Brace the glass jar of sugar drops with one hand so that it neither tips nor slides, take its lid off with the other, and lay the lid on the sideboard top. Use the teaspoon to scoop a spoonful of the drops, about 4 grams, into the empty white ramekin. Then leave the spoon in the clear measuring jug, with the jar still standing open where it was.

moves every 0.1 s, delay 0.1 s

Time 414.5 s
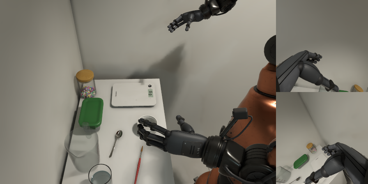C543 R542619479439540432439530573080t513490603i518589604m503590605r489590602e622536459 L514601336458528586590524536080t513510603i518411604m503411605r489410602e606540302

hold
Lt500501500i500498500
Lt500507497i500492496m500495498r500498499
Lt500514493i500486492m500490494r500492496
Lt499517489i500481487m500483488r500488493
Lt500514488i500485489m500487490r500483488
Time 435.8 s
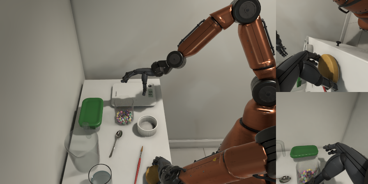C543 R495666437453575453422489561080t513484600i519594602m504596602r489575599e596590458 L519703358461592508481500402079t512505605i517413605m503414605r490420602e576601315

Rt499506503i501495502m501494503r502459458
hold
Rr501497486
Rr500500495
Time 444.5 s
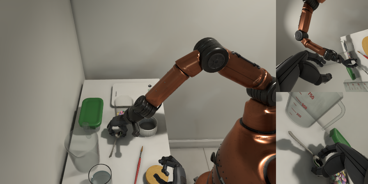C543 R479706407496600501403496524032t513516604i520560605m505561605r492534555e561611417 L518663341431540560454540420030t513482604i520440605m505439605r492466555e590600296

Rt500499500i500496500m500496500
Ri500496500m500496500
Ri500496500m500496500
Ri500495500m500496500
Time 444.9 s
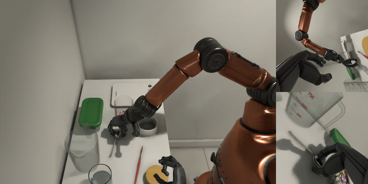C543 R478706407496600501403496524027t513517604i520555605m505557605r492534555e561611417 L518663341431540560454540420030t513482604i520440605m505439605r492466555e590600296

Ri500495500m500496500
Ri500495500m500496500
Ri500495500m500496500
Ri500495500m500496500
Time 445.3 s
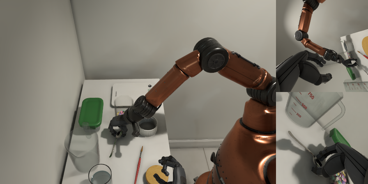C543 R478706407496600501403496524022t513516604i520550606m505552605r492534555e561611417 L518663341431540560454540420030t513482604i520440605m505439605r492466555e590600296

Ri500494500m500496501
Ri500494499m500496500
Ri500500499m500495500
Ri500502500m500495500
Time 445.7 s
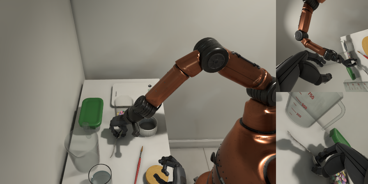C543 R478706407496600501403496524016t513516604i520544605m505547605r492534555e561611417 L518663341431540560454540420030t513482604i520440605m505439605r492466555e590600296

Rm500495500
Rt500508500i499497500m500499499
Rt500511499i499494499m500498498r500500498
Rt500510499m500500499
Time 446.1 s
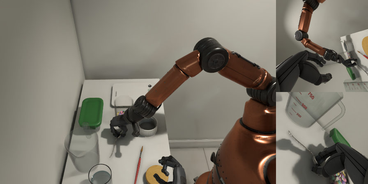C543 R479706407496600501403496524010t513521604i519544605m505543604r492534555e561611417 L518663341431540560454540420030t513482604i520440605m505439605r492466555e590600296

Rt501509499i500495499m500497499r500500497
R500494500t501507499i499496499m500496499
R500486500t501507499i499495499m500495499r500500498
R500480500t500508498i499494498m500495499r500501498
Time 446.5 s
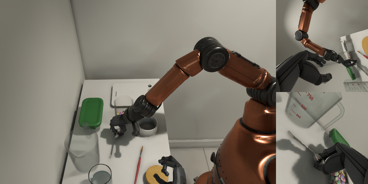C543 R478704407496600501403496524002t513526604i519540605m505541604r492534552e562609418 L518663341431540560454540420030t513482604i520440605m505439605r492466555e590600296

R500478500t500511497i499493498m499494498
R500481501t501513496i498493497m499493497r500501498
R500486501t501515495m499492496
R501492499t502517494
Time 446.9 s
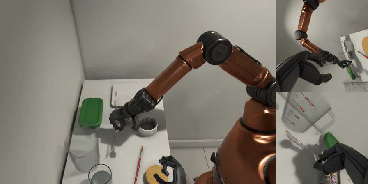C543 R478696407496600501403496524001t512525604i519537604m504540605r492535550e565606422 L518663341431540560454540420030t513482604i520440605m505439605r492466555e590600296

R501496500t502519494m500492496r500500499
Rt502520493
Rt503521492i498494497m500491495r500501499
R500500500
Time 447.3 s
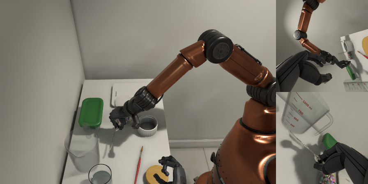C543 R479695407496600501403496524000t512525604i519537604m504539605r491535549e565605422 L518663341431540560454540420030t513482604i520440605m505439605r492466555e590600296

Rt503523491m500491494r500501499
hold
R500500500t502521492m497488492r500500499
hold
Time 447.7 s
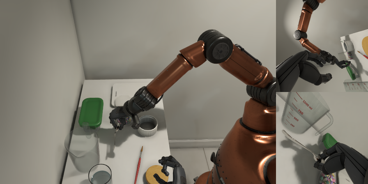C543 R478695407496600501403496524000t513527604i520537604m506540606r491536548e565606422 L518663341431540560454540420030t513482604i520440605m505439605r492466555e590600296

R500500500
hold
hold
R503487498497498500500 L501499503502501503500
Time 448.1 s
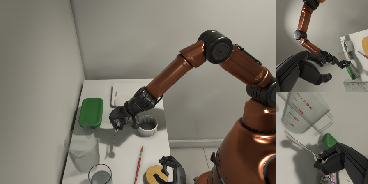C543 R478695407496600501403496524000t512527604i520538604m505540605r492536547e565606422 L518663341431540560454540420030t513482604i520440605m505439605r492466555e590600296

R506474496494496500500 L502498506505502507500
R513466495490494499500 L503497509508503510500
R519464495487492499500 L502496511510503512500
R524467497485491499500 L502496513511504513500
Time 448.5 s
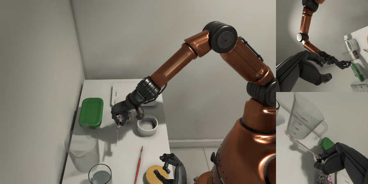C543 R484682404497599487401500516000t512527604i520538604m505540605r492536547e572599434 L518661345429524566446541427030t513482604i520440605m505439605r492466555e587604294

R526472498485491499500 L503496513511504514500
R527474499485490499500 L503497513511504514500
R527476499484490499500 L502497513510504514500
R527477500484490499500t503521492m498487491 L502496513510504514500
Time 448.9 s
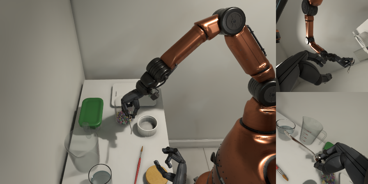C543 R495671402502593465400503502000t512527604i520538604m505540605r492536547e582595451 L519659351431497572433539437030t513482604i520440605m505439605r492466555e582611292

R527478500485490499500e520509544 L502496513511504514500
R526479499486491498500e517515544 L502497514511504514500
R524480499486492498500e515520541 L501497514511504513500
R518484500489493499500e511518532 L501497514511504513500
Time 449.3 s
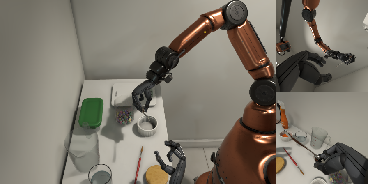C543 R507661401510584447401504488000t513526604i520538604m506540605r492536547e590600469 L520657357438471573422534447030t513482604i520440605m505439605r492466555e575619292

R512489500492495500500t503521492i498495498e507514521 L502496514510504514500
R506495499e503508511 L502496513510503514500
R502499500 L501496514511504513500
L501495515511504514500e486524505
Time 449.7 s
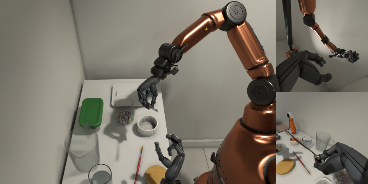C543 R510658401512580441401502483000t513526604i520538604m506540605r492536547e592604475 L521654363451448570413524457030t513482604i520440605m505439605r492466555e568628295

L500495516510504514500e488527502
L499492517510503513500e489526503
L497488518509503511500e490521506
L496487516505502506500
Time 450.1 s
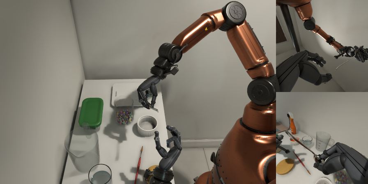C543 R510658401512580441401503483000t513526604i520538604m506540605r492536547e592604475 L521650370466430562407513464030t513482604i520440605m505439605r492466555e563639296

R501499500 L495487513
Rt503521492m497486490 L497491507
hold
L500500500500500500500
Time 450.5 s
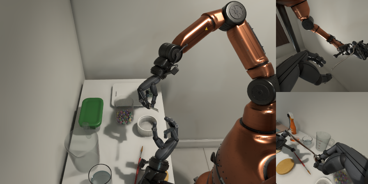C543 R510658401512580441401503483000t513526604i520538604m506540605r492536547e592604475 L520646373468428562407512465030t513482604i520440605m505439605r492466555e562638298

hold
L501499501
L500495504499500498500
L499492508499500497500
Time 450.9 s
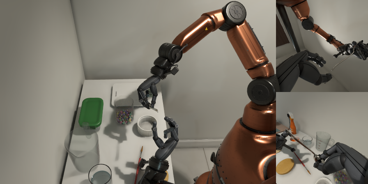C543 R510658401512580441401503483000t513526604i520538604m506540605r492536547e592604475 L519646374467429562407512465030t513482604i520440605m505439605r492466555e562638299

L498493510499500497500
L497495509
L497497509
L497498509
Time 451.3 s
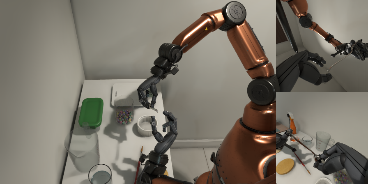C543 R510658401512580441401503483000t513526604i520538604m506540605r492536547e592604475 L518643378465430563407515465030t513482604i520440605m505439605r492466555e562637301

L496498509
L497498508
Ri498496498m497486490 L498499505
hold
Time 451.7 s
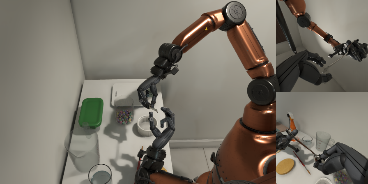C543 R510658401512580441401503483000t514526604i520538604m506539605r492536547e592604475 L517643381465430563407515465030t513482604i520440605m505439605r492466555e560637303

hold
hold
L499499500
Ri499498499 L498499499
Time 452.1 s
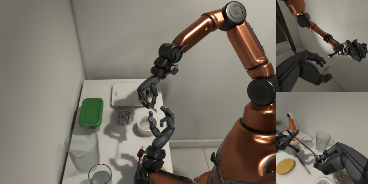C543 R510658401512580441401503483000t514526604i519537604m505539604r492536547e592604475 L517643381465430563408515465030t513482604i520440605m505439605r492466555e560637303

hold
hold
Lt500495500i500504500m500505500
hold
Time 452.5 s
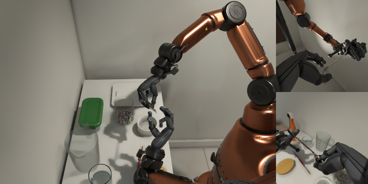C543 R510658401512580441401503483000t514526604i519537604m505539604r492536547e592604475 L516643381465430563407515465028t513481604i520441605m505440605r492466555e560637303

Lm500505500
Lt500497500i500504500m500505500
Lt500497500m500505500
Lt500497500i500504500m500505500
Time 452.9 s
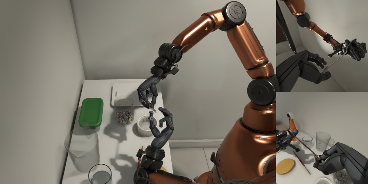C543 R510658401512580441401503483000t514526604i519537604m505539604r492536547e592604475 L516643381465430563407515465017t513476604i520446605m505447605r492466555e560637303

Lt500497500i500504500m500505500
Lt500497500i500504500m500505500
Lt500496500i500504500m500505500
Lt500496500i500504500m500505500
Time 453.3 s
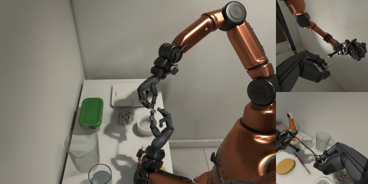C543 R510658401512580441401503483000t514526604i519537604m505539605r492536547e592604475 L516643381465430563407515465008t513473604i520450605m505453605r492466555e560637303

Lt500496500i500504500m500505500
Lt500496500i500504500
Rt501522492m497485490 Lt500496500i500505500
Lt500501500i500505500
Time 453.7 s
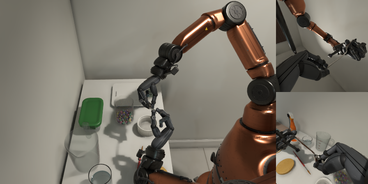C543 R510658401512580441401503483000t514526604i519537604m505539605r492536547e592604475 L516643381465430563407515465001t513469605i520455605m505457606r492466555e560637303

Lt501487495i499505498m499508496r500500499
Lt503472486i497511494m498515491r500500497
Lt506462476i496516490m498518487
Lt505464477
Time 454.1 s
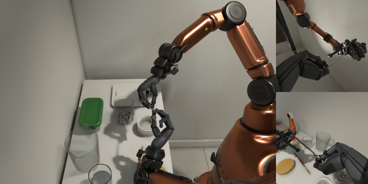C543 R510658401512580441401503483000t514526604i519537604m505539605r492536547e592604475 L516643381465430563407514465000t513467604i519457604m505459605r492466553e560637303

Li496516491m497518487r500500498
Lr500500498
Lr500500498
Rt501517494i500499500m498489492
Rt500506499m499496498 Lr500500498
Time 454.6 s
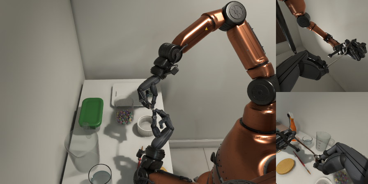C543 R510658401512580441401503483000t514526604i519537604m505539605r492536547e592604475 L516643381465430563407514465000t514466603i520458604m505459605r492466551e560637303

Rt500499500i500501500m500501500
Rt500497500i500502501m500503500
R500500500t500495500i500504501m501505500 Lr500499498
Rt500485499i501524501m501521500r500499503
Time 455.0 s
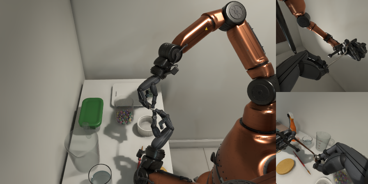C543 R510658401512580441401503483004t513523605i520540605m505541605r492536547e592604475 L516643381465430563407514465000t514466603i520458604m505459605r492466549e560637303

Rt500488500i500521500m500519500r500498505
Rt499496500i500516500m499515500r500498506
Rt499504500i500506500 Lr500499499
Rr500500503
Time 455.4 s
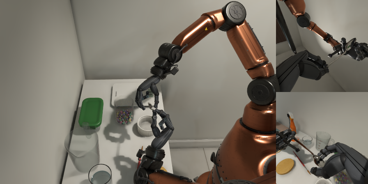C543 R510658401512580441401503483035t513513604i520560605m505560605r492534553e592604475 L516643381465430563407515465000t514466603i520457604m505459605r492465547e560637303

R500498501i500501500r500500502
R499490507
R498483513e505507510
R498481513e503510512
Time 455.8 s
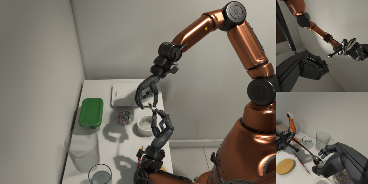C543 R510655403512580441401503483032t512517604i520561605m505561605r492534555e593605477 L516643381465430563407515465000t514466603i520457604m505459605r492464547e560637303

R498485511e502509509
R499491506
hold
L500499500
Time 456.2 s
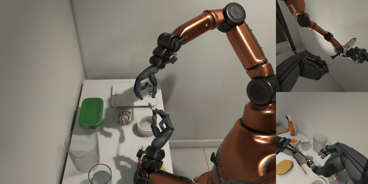C543 R509650407512580441401503483032t512517604i520561605m505561605r492534555e594607479 L516643381465430563407515465000t514466603i520457604m505459605r492464547e560637303

hold
R500500501500501500500
R498500505500504499500e502498500
R496500509501508498500e504496499 L500500501499500500500
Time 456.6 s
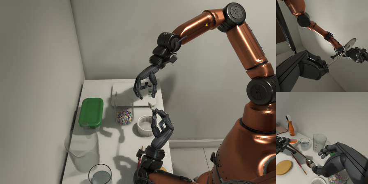C543 R508650408511580441401503486032t512517604i520561605m505561605r492534555e594607479 L516643381465430563407515465000t514466603i520457604m505459605r492464547e560637303

R494501513502513497500e506491496 L498500508496498501500
R493502516503516497500e508486492 L497500515491496502500
R493502518503517498500e509482487 L495500522487495502500t503466478m497518488
R493501518503518498500 L494501527485494502500
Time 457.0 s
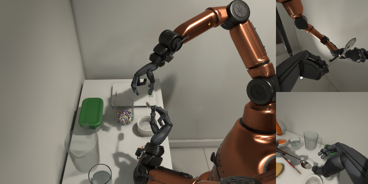C543 R505651415501582443401507509032t512517604i520561605m505561605r492534555e597601476 L514643388463438569409508459000t514466603i520457604m505459605r492464547e560633305

R492501519502518498500 L493501529484494503500
R491501519502518499500 L493501528483493503500
R491502520501518501500 L493500529483493503500
R492502520501518502500 L494500529483493503500
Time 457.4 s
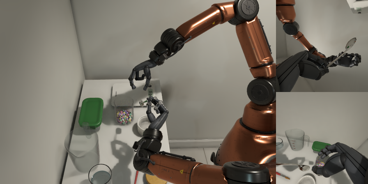C543 R500652424487583446407508536032t512517604i520561605m505561605r492534555e600594468 L511645401459454579414492450000t514466603i520457604m506459605r492464547e562624311

R492502521501518503500 L494501529483493502500
R491501522500517504500 L493501529484494502500
R490502523499517505500 L493500530484494503500
R490503524498517506500 L493500530483493503500
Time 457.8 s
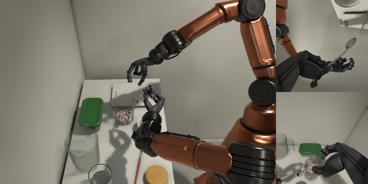C543 R496653434469582452419503559032t512517604i520561605m505561605r492534555e601590462 L508646414452473584419476446000t514466603i520457604m505459605r492464547e563615320

R490502524498517508500 L494500530483493503500
R489502524497516509500 L494500530483493503500
R488504526496515510500 L493500530483493502500
R488504529496514511500 L493501530484493502500
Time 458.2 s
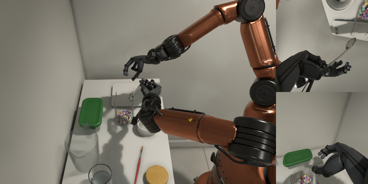C543 R490655445448575459435497576032t512517604i520561605m505561605r492534555e599590462 L505647428445493583426459447000t514466603i520457604m505459605r492464547e566608332

R487503530495512512500 L493502530484493502500
R486504531493510513500 L493505529485494501500
R484505535492509514500 L492514521491495498500
R482505537491508514500 L491525510497497494500
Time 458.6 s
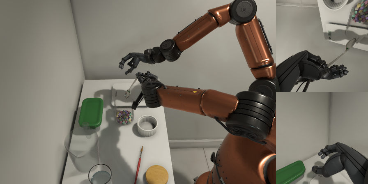C543 R483656459429559462449494586032t512517604i520561605m505561605r492534555e596597469 L501651439438509578431448450000t514466603i520457604m505459605r492464547e568606346

R481505537490505513500 L490530500503499491500
R483505536490502512500 L491530495506500490500t505476484i496515492m499507495
R488504530491501509500 L494526495506500492500
R492502520494501506500 L496519496504500494500
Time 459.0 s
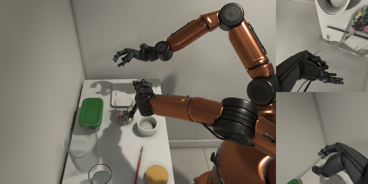C543 R475658474419541459454499589032t512517604i520561605m505561605r492534555e594609481 L497664438438512578425461447000t512455600i519460603m504469599r492464547e562615346

R496500509 L498509497502500497500t506476483
hold
Lt505478485i496514492m499505496r500499499
Lt504486491i498510495m499502498r500499498
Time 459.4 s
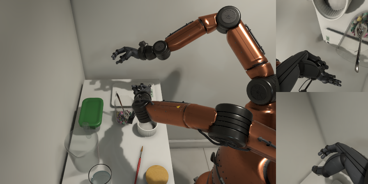C543 R474658477417538458455500589032t512517604i520561605m505561605r492534555e594611482 L497666438439513578424464446000t512455600i519460603m504468599r492464546e560617346

Lt503493496i499506498m500498500
Lt502501500i501502500m500494502r500499498
Lt502508503i504498502m500491506
R500499499 Lt500510503i502497501m499492505r500500502
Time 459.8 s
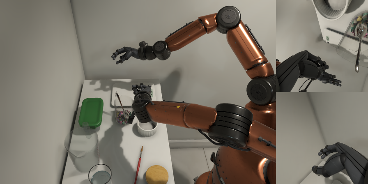C543 R474658476417538458455500589032t512517604i520561605m505561605r492534555e593611482 L497666438439513578424463446000t513456600i521458605m504466599r492463544e560617346

Lr500501504
Lm499493504r500501504
Li501498500r500501503
Lr500501502
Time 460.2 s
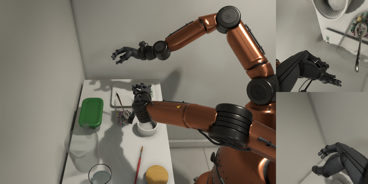C543 R474658476417538458455500589032t512517604i520561605m505561605r492534555e593611482 L497666438439513578424463446000t513459600i521458605m504466599r492464549e560617346

Lr500501502
Lt498507502i501497501
Lt498508502
hold
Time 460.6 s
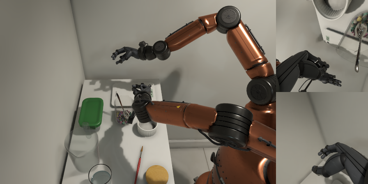C543 R474658476417538458455500589032t512517604i520561605m505561605r492534555e593611482 L497666438439513578424463446000t513459600i522457606m504466599r492465550e560617346

Li501498500
hold
Lt498504501i500500499
Li500499500
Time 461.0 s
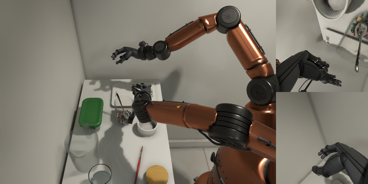C543 R474658476417538458455500589032t512517604i520561605m505561605r492534555e593611482 L497666438439513578424463446000t513465602i522458606m503460603r492465550e560617346

hold
Lt499495498i499501500m500503499r500500501
Lt501480490i498508496m499510494
Lt502476487i497510495m499512493r500499498
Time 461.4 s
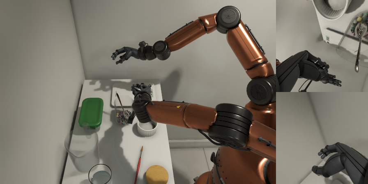C543 R474658476417538458455500589032t512517604i520561605m505561605r492534555e593611482 L497666438439513578424463446000t512463601i521460605m505460603r492465551e560617346

Lt501486493i498505497m499508495
Lt499495497i499499500m496503498
Lt498504501i500495502m497499501r500499498
Lt498505501m497498501
